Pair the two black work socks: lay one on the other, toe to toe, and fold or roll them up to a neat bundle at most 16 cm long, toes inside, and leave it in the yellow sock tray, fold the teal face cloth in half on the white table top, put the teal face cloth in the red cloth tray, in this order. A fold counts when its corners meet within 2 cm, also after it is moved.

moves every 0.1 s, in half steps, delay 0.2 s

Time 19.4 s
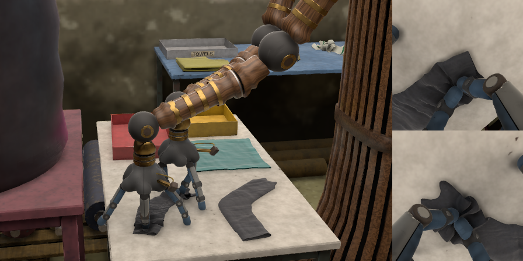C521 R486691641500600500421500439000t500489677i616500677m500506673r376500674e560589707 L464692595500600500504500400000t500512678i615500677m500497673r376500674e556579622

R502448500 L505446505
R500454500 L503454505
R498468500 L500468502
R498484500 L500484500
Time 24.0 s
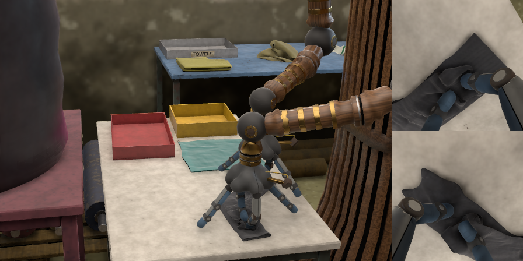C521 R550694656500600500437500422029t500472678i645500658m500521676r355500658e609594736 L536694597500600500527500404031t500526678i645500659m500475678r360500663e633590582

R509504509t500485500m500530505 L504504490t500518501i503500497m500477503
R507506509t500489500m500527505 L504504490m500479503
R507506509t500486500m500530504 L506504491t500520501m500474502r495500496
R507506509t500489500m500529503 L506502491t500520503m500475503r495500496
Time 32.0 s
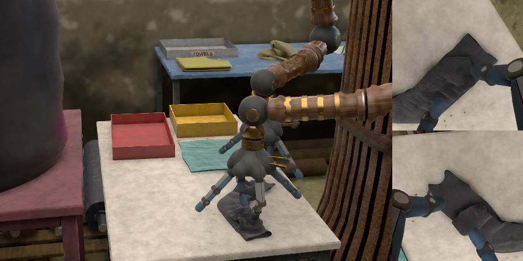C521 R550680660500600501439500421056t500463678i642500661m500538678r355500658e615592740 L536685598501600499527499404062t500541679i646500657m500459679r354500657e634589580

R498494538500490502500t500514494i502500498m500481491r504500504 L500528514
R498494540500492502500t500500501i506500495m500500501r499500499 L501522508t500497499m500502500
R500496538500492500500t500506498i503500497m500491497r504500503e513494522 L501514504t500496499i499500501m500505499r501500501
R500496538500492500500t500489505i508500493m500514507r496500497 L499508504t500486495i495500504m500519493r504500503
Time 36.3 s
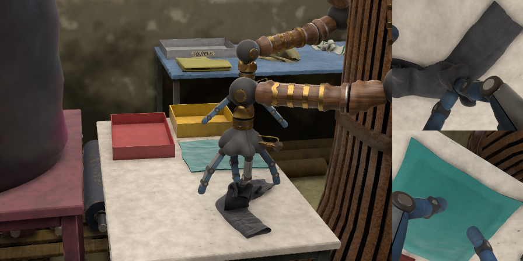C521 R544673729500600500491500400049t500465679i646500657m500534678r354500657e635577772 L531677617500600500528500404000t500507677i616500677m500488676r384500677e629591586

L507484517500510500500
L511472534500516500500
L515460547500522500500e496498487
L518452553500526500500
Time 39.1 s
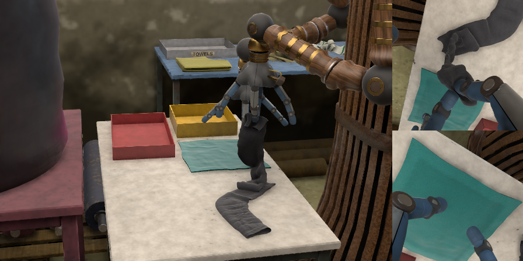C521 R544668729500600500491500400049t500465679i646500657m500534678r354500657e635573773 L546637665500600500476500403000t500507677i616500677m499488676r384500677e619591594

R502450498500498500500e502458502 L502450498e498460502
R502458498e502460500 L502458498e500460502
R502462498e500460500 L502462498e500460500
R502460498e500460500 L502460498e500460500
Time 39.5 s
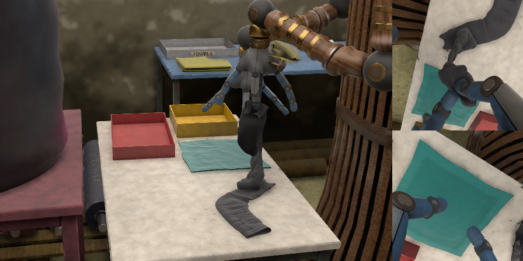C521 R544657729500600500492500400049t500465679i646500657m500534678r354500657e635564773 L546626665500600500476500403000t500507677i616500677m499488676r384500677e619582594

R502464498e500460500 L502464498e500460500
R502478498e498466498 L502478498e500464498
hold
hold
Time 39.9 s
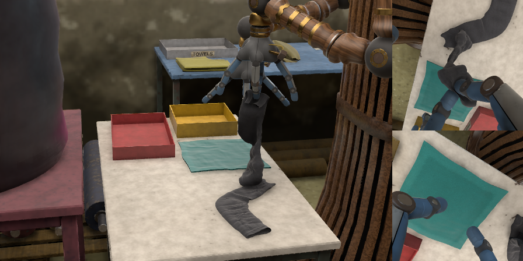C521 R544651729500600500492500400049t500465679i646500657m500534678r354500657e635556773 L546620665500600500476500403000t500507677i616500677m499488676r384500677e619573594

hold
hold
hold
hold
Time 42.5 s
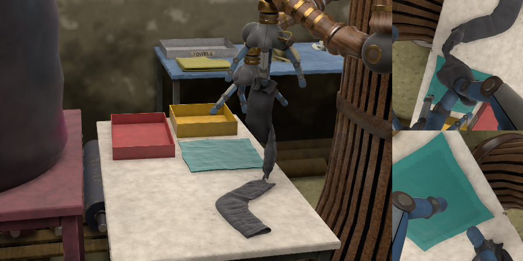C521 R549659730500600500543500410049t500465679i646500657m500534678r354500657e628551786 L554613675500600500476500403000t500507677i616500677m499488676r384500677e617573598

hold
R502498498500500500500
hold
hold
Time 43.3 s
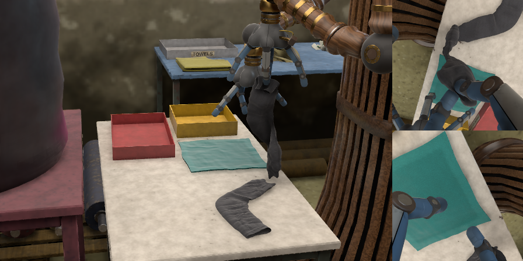C521 R549659730500600500545500411049t500465679i646500657m500534678r354500657e628551786 L555613676500600500476500403000t500507677i616500677m499488676r384500677e617573598

hold
hold
hold
hold
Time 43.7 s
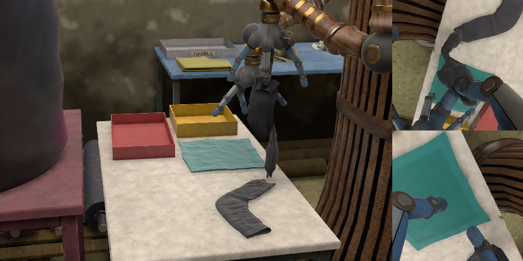C521 R549659730500600500545500411049t500465679i646500657m500534678r354500657e628551786 L555613675500600500476500403000t500507677i616500677m499488676r384500677e617573598

hold
hold
hold
hold
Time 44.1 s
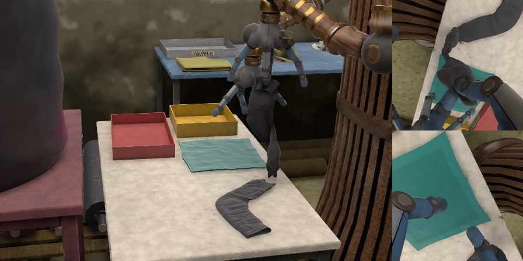C521 R549659730500600500545500411049t500465679i646500657m500534678r354500657e628551786 L555613676500600500476500403000t500507677i616500677m499488676r384500677e617573598

hold
hold
hold
hold
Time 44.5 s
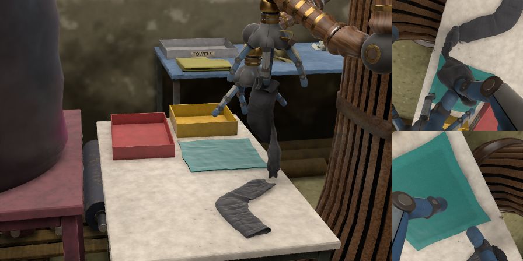C521 R549659730500600500545500411049t500465679i646500657m500534678r354500657e628551786 L555613676500600500476500403000t500507677i616500677m499488676r384500677e617573598

hold
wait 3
R503500494500504500500
R503500492500510500500
R504498488500518500500
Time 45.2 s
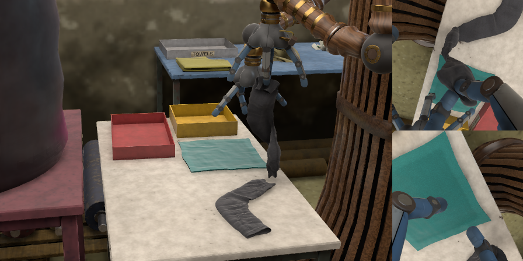C521 R549659730500600500544500410049t500465679i646500657m500534678r354500657e628551786 L555613676500600500476500403000t500507677i616500677m499488676r384500677e617573598

R505498483500524500500
R505498481500528500500
R505498483502528500500
R504498488502520500500
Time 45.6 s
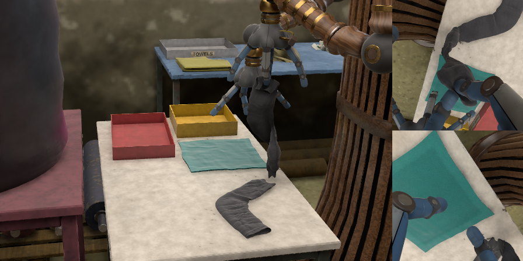C521 R550659727500600500525500403049t500465679i646500657m500534678r354500657e631553781 L555613675500600500476500403000t500507677i616500677m499488676r384500677e617573598

R504500490500512500500
R503500494500506500500
hold
hold
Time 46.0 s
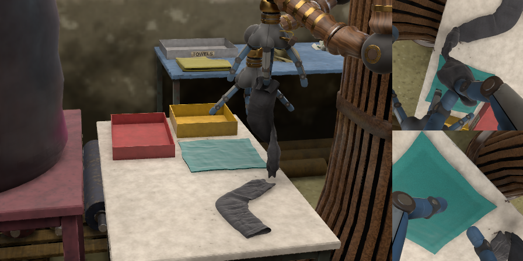C521 R550659725500600500516500401049t500465679i646500657m500534678r354500657e633554777 L555613675500600500476500403000t500507677i616500677m499488676r384500677e617573598

L504500503
L505500507
L504502513
L503506517
L502510511
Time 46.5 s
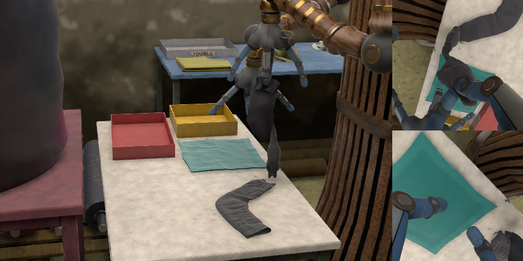C521 R550659725500600500517500401049t500465679i646500657m500534678r354500657e633554777 L555613677500600500476500403000t500507677i616500677m499488676r384500677e617573599

L500514500
L498520488
L496524477
L495524469
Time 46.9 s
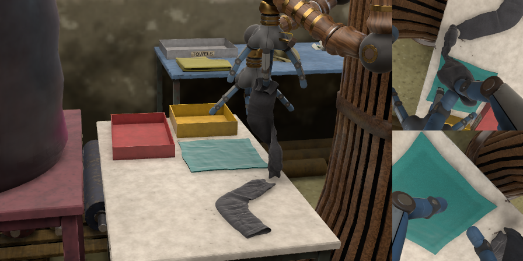C521 R550659725500600500517500401049t500465679i646500657m500534678r354500657e633554777 L555616679500600500476500403000t500507677i616500677m499488676r384500677e617573599

L495522469
L495522467
L493522467
L494524465
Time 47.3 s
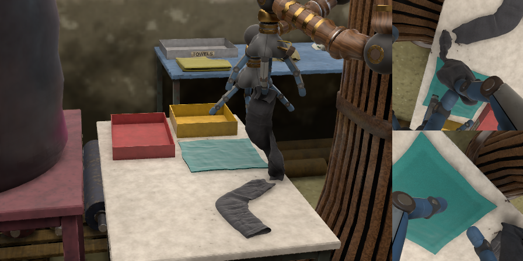C521 R550659725500600500517500401049t500465679i646500657m500534678r354500657e633554777 L553622672500600500476500403000t500507677i616500677m499488676r384500677e619573594

L494528463
L492530462
L492530462e506494473
L494528465
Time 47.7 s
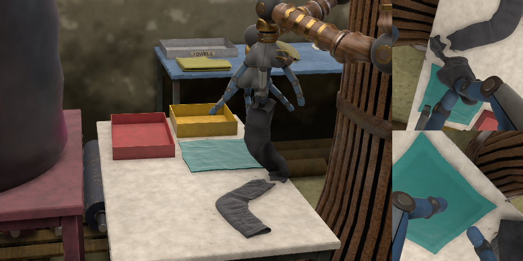C521 R550659725500600500517500401049t500465679i646500657m500534678r354500657e633554777 L551627665500600500476500403000t500507677i616500677m499488676r384500677e622572589

L493524468
L496518475
L499512484
hold
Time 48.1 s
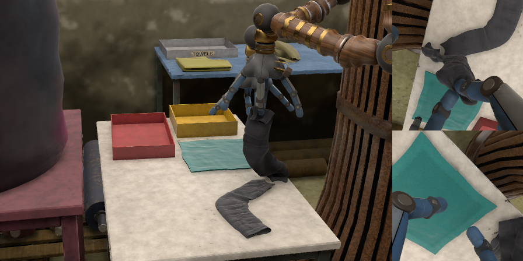C521 R550659725500600500517500401049t500465679i646500657m500534678r354500657e633554777 L549634657500600500476500403000t500507677i616500677m499488676r384500677e623571585

hold
hold
hold
L502500498
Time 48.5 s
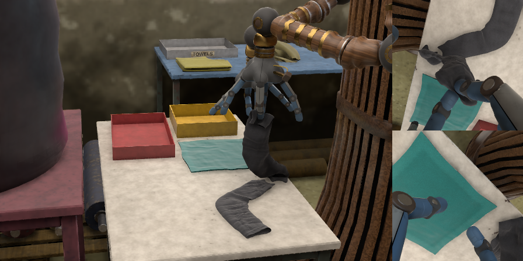C521 R550659725500600500517500401049t500465679i646500657m500534678r354500657e633554777 L549635656500600500476500403000t500507677i616500677m499488676r384500677e624570584

hold
hold
L502498498
L501494496
L501486494
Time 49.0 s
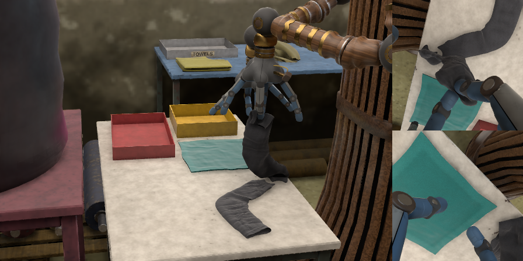C521 R550659725500600500517500401049t500465679i646500657m500534678r354500657e633554777 L549635656500600500476500403000t500507677i616500677m499488676r384500677e624570584

L500476490
L498468486
L497468481
L496472477
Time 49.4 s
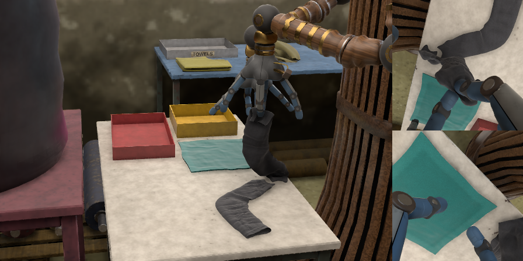C521 R550659725500600500517500401049t500465679i646500657m500534678r354500657e633554777 L549631655500600500476500403000t500507677i616500677m499488676r384500677e624570584

L495484471
L495494467
L493500467
L493502468
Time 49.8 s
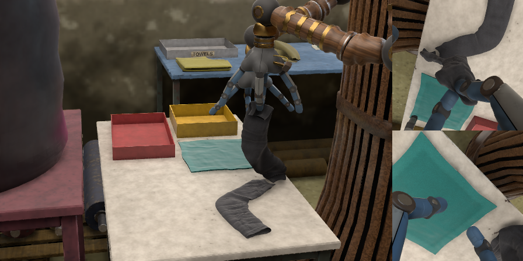C521 R550659725500600500517500401049t500465679i646500657m500534678r354500657e633554777 L547626649500600500476500403000t500507677i616500677m499488676r384500677e626570582

L496504475
L498502486
L501500494
hold
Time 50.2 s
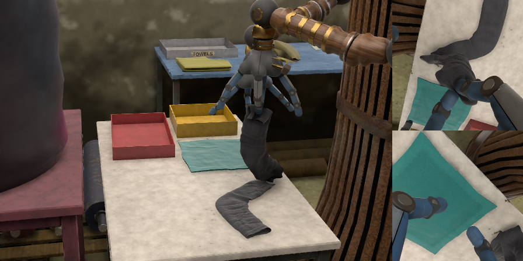C521 R550659725500600500517500401049t500465679i646500657m500534678r354500657e633554777 L546627643500600500476500403000t500507677i616500677m499488676r384500677e627569580

hold
hold
hold
hold
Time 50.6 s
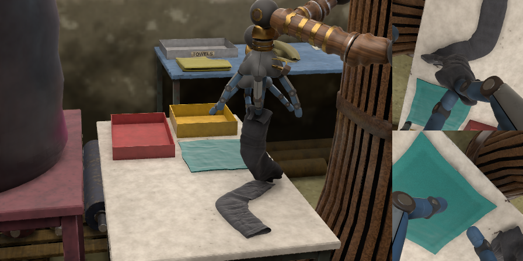C521 R550659725500600500517500401049t500465679i646500657m500534678r354500657e633554777 L546627643500600500476500403000t500507677i616500677m499488676r384500677e627569580

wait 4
L499502492
L499504484
L496506473
L492508464
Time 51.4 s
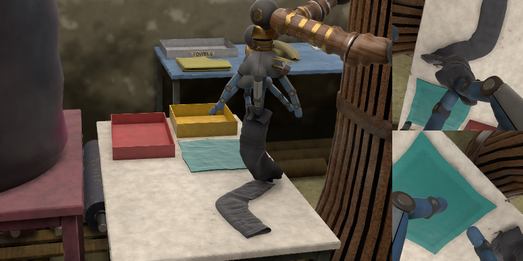C521 R550659725500600500517500401049t500465679i646500657m500534678r354500657e633554777 L545627642500600500476500403000t500507677i616500677m499488676r384500677e628569579

L491514458500498500500
L491520454e507492479
L491528456500496502500
L492536458500494502500
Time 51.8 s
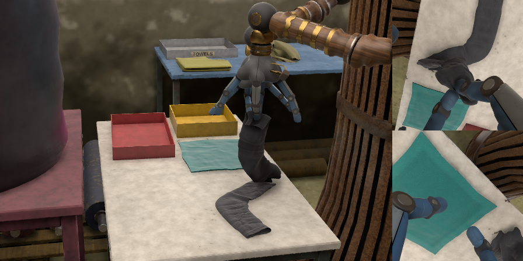C521 R550659725500600500517500401049t500465679i646500657m500534678r354500657e633554777 L543630634500600500476500403000t500507677i616500677m499488676r384500677e630567576

L492540458500494500500
L492542458500494500500
L492544462500490502500
L494548465500490502500
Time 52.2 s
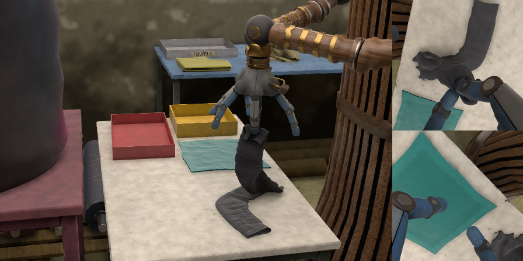C521 R550659725500600500517500401049t500465679i646500657m500534678r354500657e633554777 L541638625500600500480500402000t500507677i616500677m499488676r384500677e632566574

L495550467500488500500
L497550469500486500500
L497550471500486502500
L496550473500486502500
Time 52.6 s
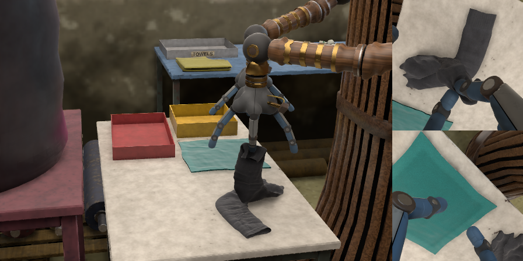C521 R550659725500600500517500401049t500465679i646500657m500534678r354500657e633554777 L539649617500600500489500401000t500507677i616500677m499488676r384500677e633566575

L498548475500484500500
L498548477500484500500
L499544482500486502500
L498540486500488502500e495502503
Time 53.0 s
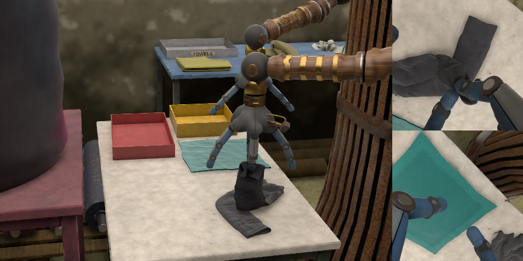C521 R550659725500600500517500401049t500465679i646500657m500534678r354500657e633554777 L538662611501600500502500400000t500507677i616500677m499488676r384500677e633567577

L500528488500492502500
L501518492500494500500
hold
hold
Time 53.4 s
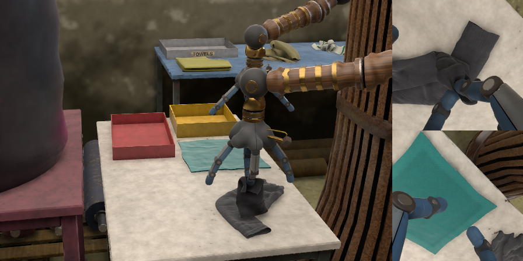C521 R550659725500600500517500401049t500465679i646500657m500534678r354500657e633554777 L537668608500600500509500400000t500507677i616500677m499488676r384500677e632568578

hold
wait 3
L500498500
hold
hold
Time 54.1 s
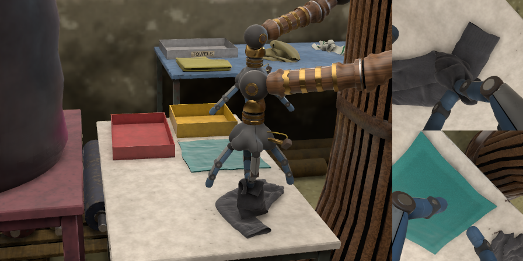C521 R550659725500600500517500401049t500465679i646500657m500534678r354500657e633554777 L537669608500600500510500400000t500507677i616500677m499488676r384500677e632568579

L502500500
L502498502
R502500502 L503488505500502502500
R501500504 L505476509500506502500
R501498506 L505458517500510500500
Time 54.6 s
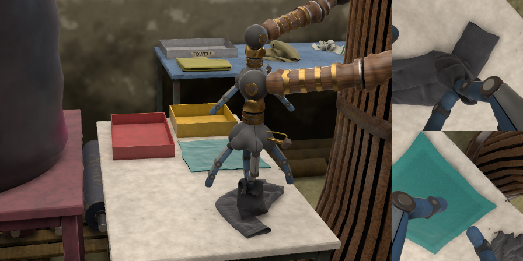C521 R550659725500600500517500401049t500465679i646500657m500534678r354500657e633554777 L538667609499600500508500400000t500507677i616500677m499488676r384500677e633568578

R501498508 L506440525500512500500
R498500510 L507432530500514500500
R498500510 L509430534500516498500
R500498510 L510432540500518498500
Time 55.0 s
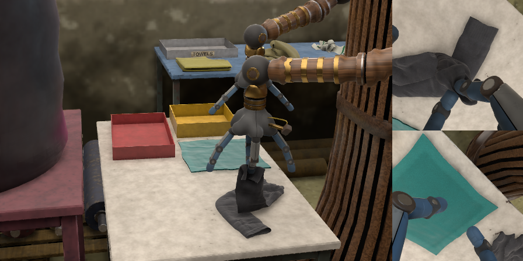C521 R550659727500600500517500401049t500465679i646500657m500534678r354500657e633553778 L538656613499600500500500400000t500507677i616500677m499488676r384500677e634566576

R500498510 L509434544500518500500
R498500510 L511436544500518500500e487500494
R498500510 L511436546500518498500
R500500510 L511442548500518498500
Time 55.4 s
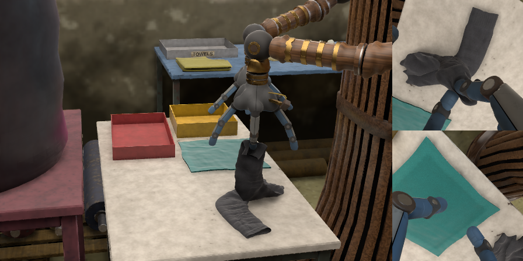C521 R549659730500600500517500401049t500465679i646500657m500534678r354500657e633553779 L541640624499600500484500401000t500507677i616500677m499488676r384500677e633566574

R500498510 L508448552500518500500
R500498510 L507456556500516500500
R500500510 L506462562500514498500
R500500510 L504466563500512498500
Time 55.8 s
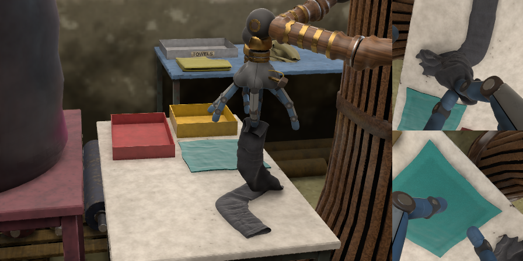C521 R549659732500600500517500401049t500465679i646500657m500534678r354500657e634552779 L542630634499600500473500404000t500507677i616500677m499488676r384500677e629568577

R498500510 L504470563500512500500
R498498510 L504470561500514500500
R500498510 L504468561500514500500
R500498510 L506470562500512500500
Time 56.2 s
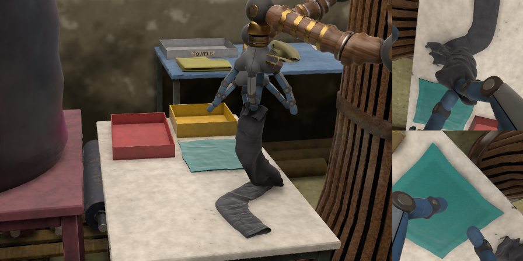C521 R548659734500600500517500401049t500465679i646500657m500534678r354500657e634552780 L543623648500600500464500407000t500507677i616500677m499488676r384500677e623570584

R501500508 L508474562500510500500
R501500508 L513478559500510500500
R500498510 L517482557502510500500
R500498510 L519486556502508500500
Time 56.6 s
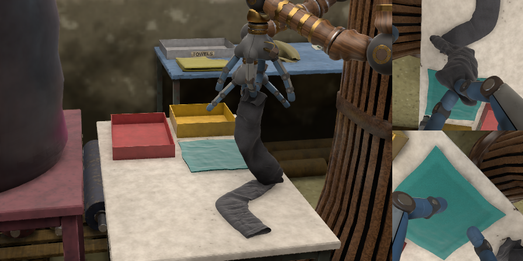C521 R548659737500600500517500401049t500465679i646500657m500534678r354500657e634551781 L544616664500600500455500411000t500507677i616500677m499488676r384500677e618573593

R501498508 L522486554500508500500
R501498508 L524488554500508498500
R499498508 L522488554502508498500
R499500508 L523492548502506500500
